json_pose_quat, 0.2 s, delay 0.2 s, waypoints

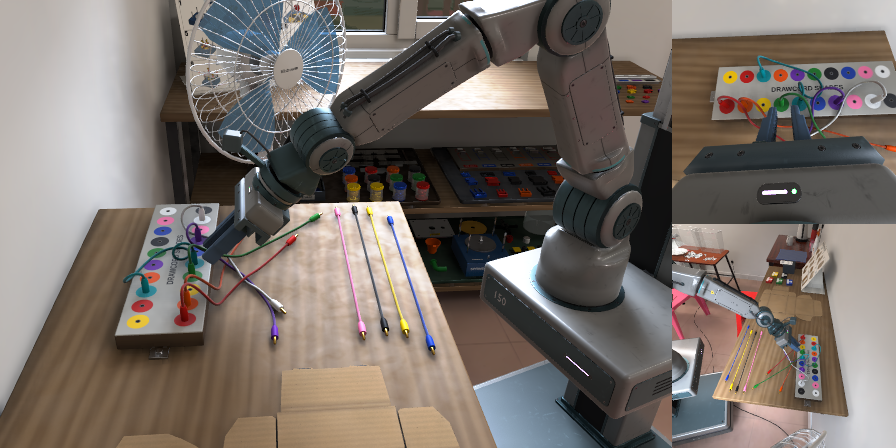R 695 -102 67, 65 -24 -72, -31 -95 4, 19. Camera 869 646 545, -38 -78 -50, -90 43 2
{"arm": {"position": [0.695, -0.102, 0.067], "rotation": [0.077, 0.919, -0.136, 0.363], "gripper": 0.019}}

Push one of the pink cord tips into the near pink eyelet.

{"arm": {"position": [0.608, -0.139, 0.083], "rotation": [0.143, 0.972, 0.093, 0.161]}}
